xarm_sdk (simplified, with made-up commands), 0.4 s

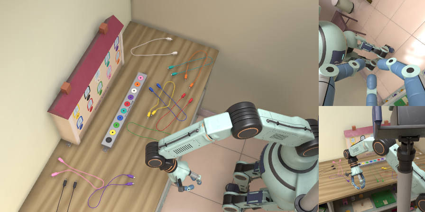R 361 245 978, -68 -1 -73, 73 0 -68, 24, tips 0 -21 146, 17 10 147, -17 10 147. Base. Camera 438 745 2420, 9 -49 -87, -96 -26 4
arm.set_servo_cartesian([361.3, 244.8, 978.4, -137.0, 0.5, 90.0])
arm.set_gripper_position(143)
arm.move_thumb(0.0, -21.1, 146.4)
arm.move_index(16.9, 9.6, 146.7)
arm.move_middle(-16.8, 9.6, 146.7)
base.move(0.0, 0.0, 0.0)

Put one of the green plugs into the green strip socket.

arm.set_servo_cartesian([363.4, 243.3, 978.3, -136.8, 0.3, 90.0])
arm.set_gripper_position(149)
arm.move_thumb(0.0, -21.0, 146.4)
arm.move_index(17.3, 9.9, 146.9)
arm.move_middle(-17.3, 9.9, 146.9)
base.move(47.1, -47.9, -2.0)
